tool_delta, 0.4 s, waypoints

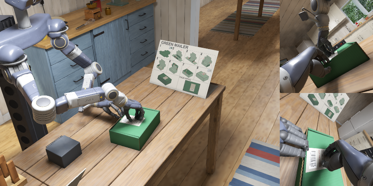R -82 866 1228, 5 100 -3, 82 -2 58, 20, tips 14 29 124, 21 64 125, 4 65 125, -13 65 121, -28 67 109. L -161 885 1282, 68 65 -35, -57 76 31, 17, tips 15 -32 124, 21 -63 126, 3 -64 125, -12 -61 121, -28 -65 109. Base. Camera 959, -3 50 86, 100 6 0

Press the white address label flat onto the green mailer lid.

R488512504498500500499t500500500i500501500r500501500l500500500 L501509509497501499485t500500501i500500500m502524489r498493502l500501500 B500500500
